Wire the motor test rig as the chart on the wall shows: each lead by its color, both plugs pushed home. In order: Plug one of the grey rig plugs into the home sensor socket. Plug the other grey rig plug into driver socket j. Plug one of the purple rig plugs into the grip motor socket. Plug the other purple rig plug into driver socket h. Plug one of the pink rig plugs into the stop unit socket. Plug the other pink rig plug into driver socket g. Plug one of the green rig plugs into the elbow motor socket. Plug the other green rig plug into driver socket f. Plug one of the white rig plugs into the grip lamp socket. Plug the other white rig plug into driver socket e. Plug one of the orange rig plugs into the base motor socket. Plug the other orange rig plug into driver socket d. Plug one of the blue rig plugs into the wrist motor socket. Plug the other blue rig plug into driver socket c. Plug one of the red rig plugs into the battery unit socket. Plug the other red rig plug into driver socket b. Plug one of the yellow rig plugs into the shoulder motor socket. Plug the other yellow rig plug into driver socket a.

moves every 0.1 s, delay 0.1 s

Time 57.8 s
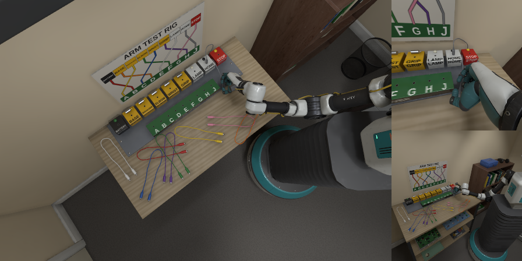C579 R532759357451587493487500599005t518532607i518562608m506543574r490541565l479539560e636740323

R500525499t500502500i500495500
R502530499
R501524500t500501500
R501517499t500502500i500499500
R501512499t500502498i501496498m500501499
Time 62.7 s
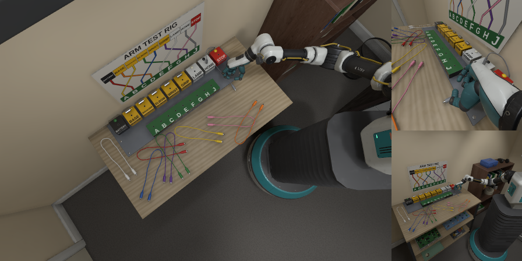C579 R545757366497586448400501507011t518529607i517566608m506543574r490541566l478539560e650720376

R499501503499474500500
R499502502499473501500
R500503502500472501500
R501505500500473500500
R501505499500477500500
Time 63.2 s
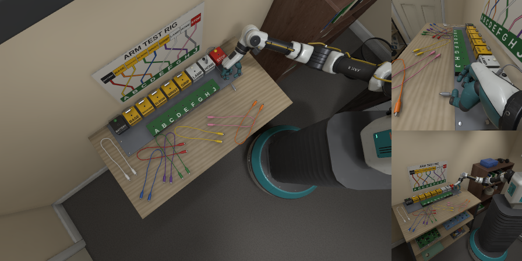C579 R545759367521585451408501461011t518529607i517566608m506543574r490541566l478539560e630715370

R502505498500483500500
R503504498500491500500
R504503497501496500500
R503501498
hold
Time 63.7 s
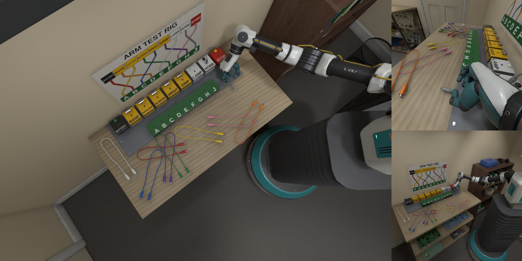C579 R546762367529585455416500446011t518529607i517566608m506543574r490541566l478539560e621712366

hold
R507509491503500502500
R514520483505500504500
R515525484504500503500
R508521491502500502500
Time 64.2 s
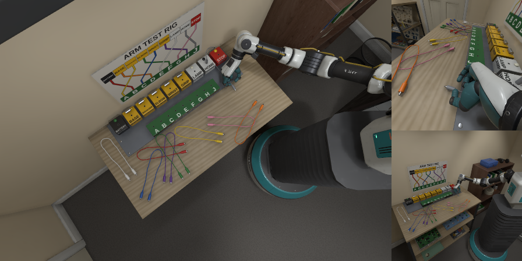C579 R550769363526588460416500446011t518529607i517566608m506543574r490541566l478539560e629719366

R502517496
R501515498
R501508499
Rt500505500i501495500
hold
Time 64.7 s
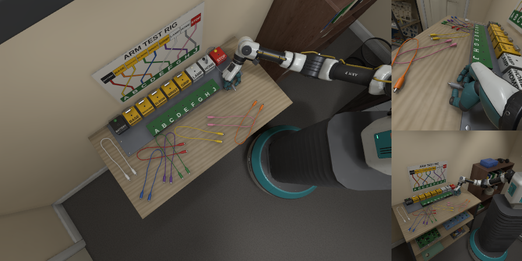C579 R550774362523589461416498446010t518530607i518565608m506543574r490540566l478539560e629720364

Ri501495500
Ri500495500
Rt500501500i500495500
Rt500502500i500495500
Rt500501498i501497498
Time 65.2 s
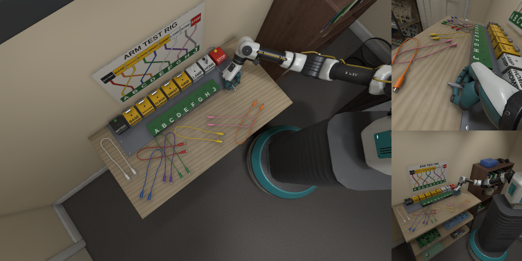C579 R550774362523589461416498446002t518534607i518558609m506543574r490540565l478539560e629720364

Rt501506497i502493496m500500497r500501498l501501498
Rt501510494i502489493r500500497
Rt501511495m500500497r500500497l501500497
Rm500500497r500500497l501500497
R504499500i502489494m500500497r500500497
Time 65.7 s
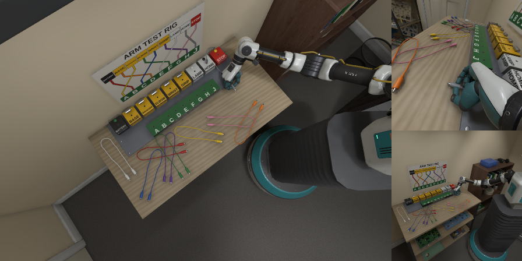C579 R549774362523589461416498446001t518534606i518557608m506543570r490540563l479539557e629720364

R504493500m500500497l500500498
R504483500m500500497r500501497l500500498
R502474499t501509496i502491495m500500497l500500498
R502473499t500505497i501494497m500500497r500501497l500501498
R502478498t500504498i501495497m500500497r500501497l500501498
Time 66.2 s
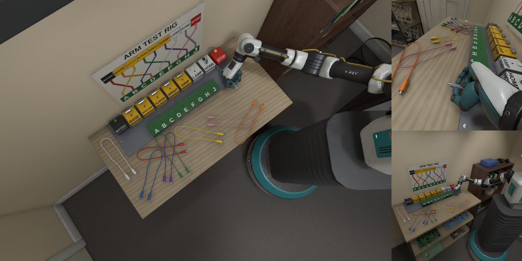C579 R550767362525588460416500446001t518534606i519557608m506543565r490541559l478540553e631719367

R501486499m500501498
Rm500501498l500501498
Rm500501499r500501499
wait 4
R502498499
hold
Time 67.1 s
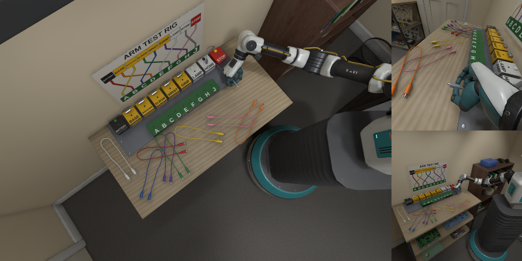C579 R550764362526588460416500446002t517534606i518557608m506545563r490542556l478541551e632719368

hold
hold
R498482499501500500500
R494465500503500502500
R487449503511501507500t501505498r500501500
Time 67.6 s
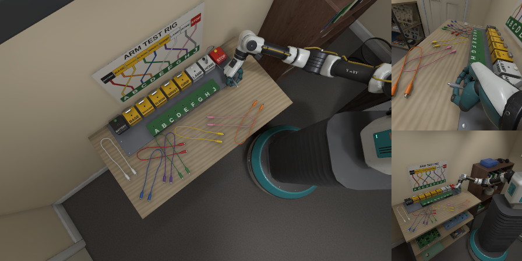C579 R549760362525588461416500446002t517534606i518557608m506545563r490542556l478541551e632717369

R482446504520502512500
R477450504525502515500
R477460504526502516500t501506497i501493496
R476468504527502516500t501507497
R477475503527502516500t501508496i502491495
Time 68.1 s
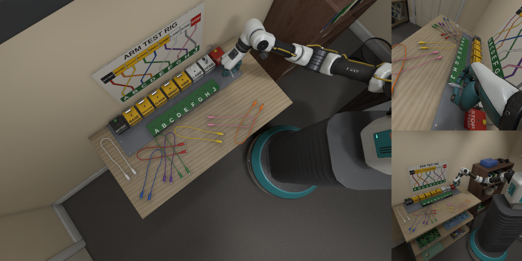C579 R538737366503600496414501449001t518534606i518556608m506545563r490543556l478541551e628718366

R478481502527502516500t501510495
R479487501527503516500t501511495i502490494
R479493499528503516500
R481500497528502516500i502489494
R482509495528502516500
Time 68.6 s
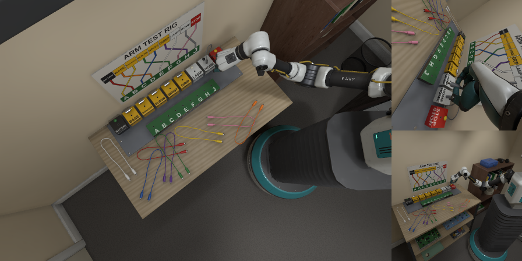C579 R525730369477588542411499454001t518535606i518556608m506545563r490543556l478541551e624727348

R484518493527503516500
R488530488526502514500
R493538484523502512500
R498540482516500509500
R501535484508499505500
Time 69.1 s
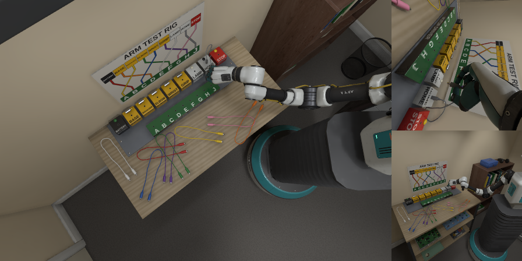C579 R518741366463556574410497457001t518535606i520556608m506545563r490543556l478541551e632737328

R503524490t501509495i501490494
R502512494t501508496i501491495
R502504498501500500500t501505498i500494497l500501500
hold
R501499499
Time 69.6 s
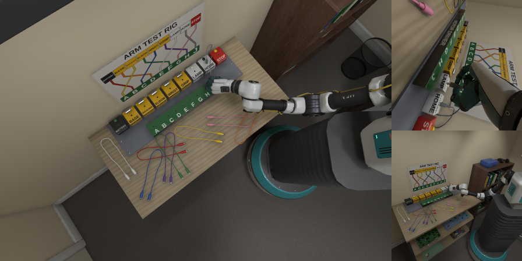C579 R519750362461551576410496456001t518534607i520556608m506545563r490543556l478542551e635739325

Rl501500500
hold
R501502500501501503500
R500510502504503506500
R500515501504503506500i500494496
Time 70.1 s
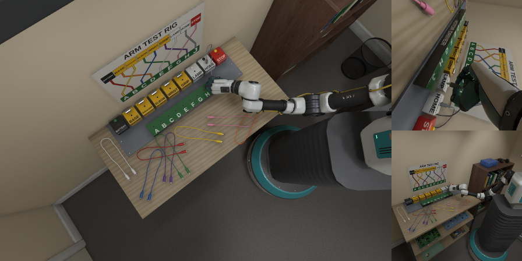C579 R518751362460549577410495457001t518534607i519556608m506545563r490543556l478542551e636739325

R500514500503501504500
R501509499i501494497
R502506499
R501504499
R501503500
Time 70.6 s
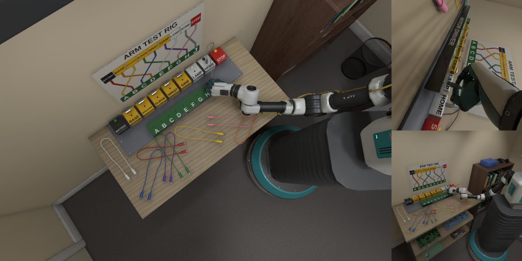C579 R518757363459545580409492458001t518534607i519556608m506545563r490543556l478542551e637740326

R501502500
hold
Rt501506497i501494496
R500500499t501507497i501493496
Rt501508496i501492495
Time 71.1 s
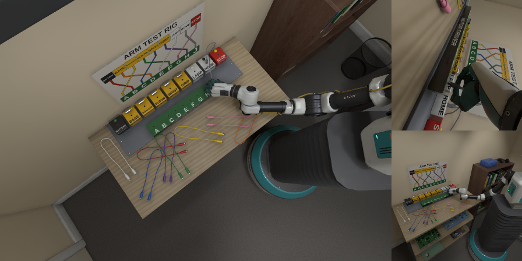C579 R518758363459545580409492458001t518534606i519556608m506545563r490543556l478542551e637740326

Rt501509496i501491495
Rt502511495i502490494
R501499499t503514493i503487492
R501501497500500499500t503520488i504482487
R501503496501500498500t503521487i504481486
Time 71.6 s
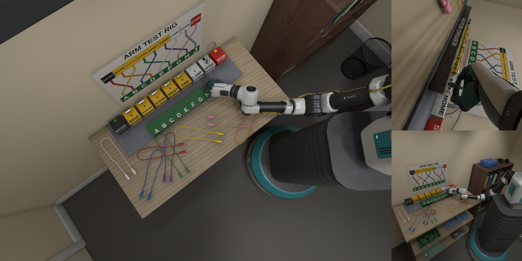C579 R518758363459545580409492458001t518534606i518556608m506545563r490543556l478542551e637740326

R501506496500500500500
R502508497499500502500
R502510498498500502500
R502511499498500501500
R502510499499500501500
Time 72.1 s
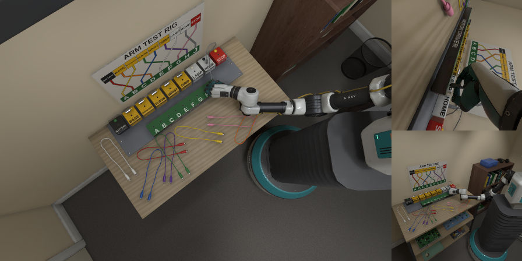C579 R518760362459544579410491458001t516535606i519556608m506545563r490543556l478542551e638740326

hold
R501506498500500498500
R501504498
R501503498500501498500
R501502498
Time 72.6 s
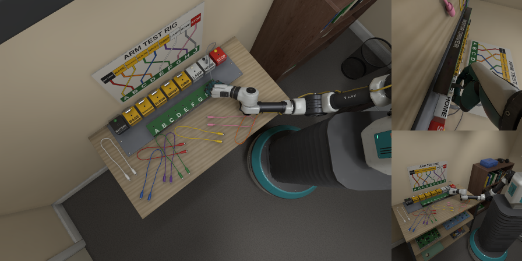C579 R518761362458544579410491458001t515535606i518556608m506545563r490543556l478542551e638740326

R501502498500500499500
R501502498500500499500
hold
Rt506521487i505480485
hold
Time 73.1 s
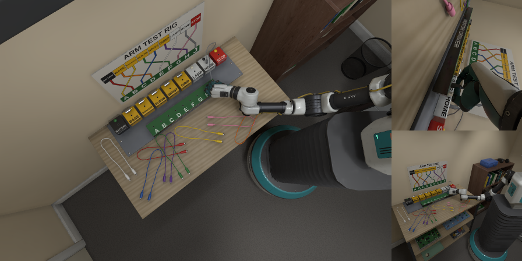C579 R518761362459545580410492458001t516535606i518556608m506545563r490543556l478542551e637740326

R501501498t503511495i502489494
R500499498t499500500i500499500
R502497496t500498500i500502500
R505495491t500495501i500504500
R508490485t501492499i499510499m500499503r500499502l500499501
R511484479t501495500i499508499m500499506r500500504l501497503
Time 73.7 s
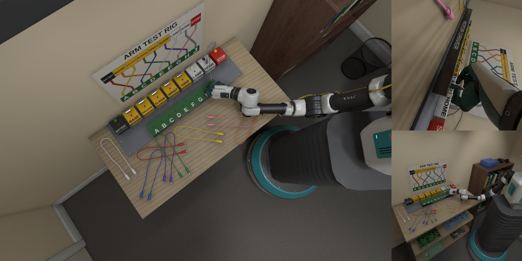C579 R520759359459545579409492458008t516529607i518561608m506544563r490543556l478542551e639741323

R510478472497501500500t501499499m500500506r500499504l500499504
R505473464489503500500t501501500i500501500m500500506r500497504l500499503
R497475462481504499500m500500505r500497504l500499505
R490485466476505499500m500500504r500499505
R486496469472506498500m500500503l501500504
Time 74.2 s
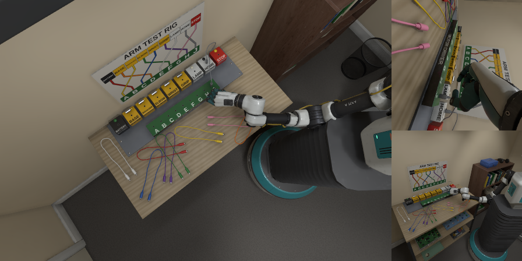C579 R520750342463563569408484466012t517528606i518566608m506544573r490540564l478539558e636739310

R485503471471506497500r500500502l501500502
R484505468470505497500r500500501
R484508467471504496500
R484510464471504496500
R484511462471503495500
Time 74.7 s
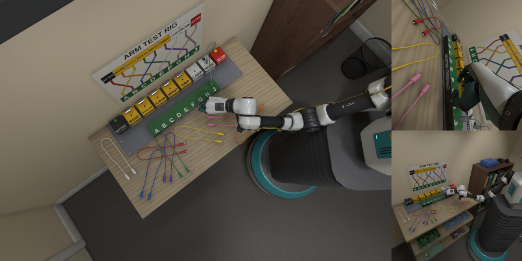C579 R512755325473591532404476485012t517528606i518566608m506544574r490540566l479539560e625733307

R485513459471503494500
R486513457471502493500
R489512461474501493500
R493509469480500495500
R496505478487500497500
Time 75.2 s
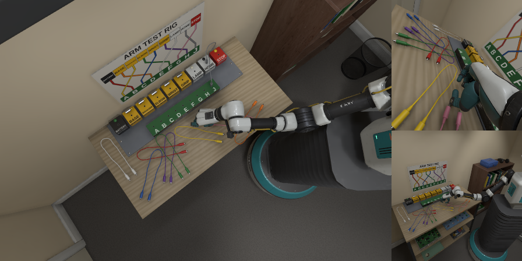C579 R505763304484598488401484498012t517528606i518566608m506544574r490540566l479539560e616726306

R498502486493500498500
R499499493
hold
hold
hold
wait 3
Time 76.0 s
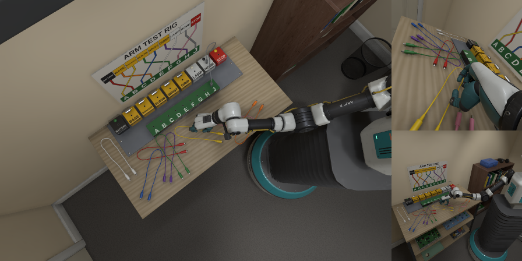C579 R505764300486597482401485499012t517528606i518566608m506544574r490540566l479539560e615725305

hold
B502502500
B509507500
R500499499 B519513500
B529520500
B537526500
B542530500
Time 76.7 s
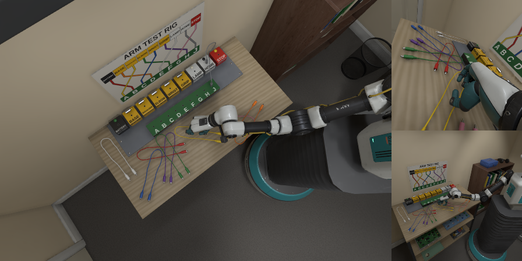C579 R496763294485597481401485499012t517528606i518566608m506544574r490540566l479539560e604725297

B543531500
B542530500
B537527500
B531522500
B522515500
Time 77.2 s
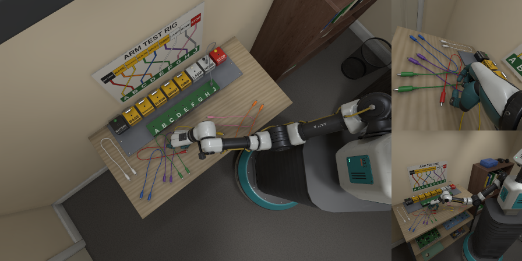C579 R475764278486597482401485499012t517528606i518566608m506544574r490540566l479539560e585725282

B512508500
hold
hold
hold
hold
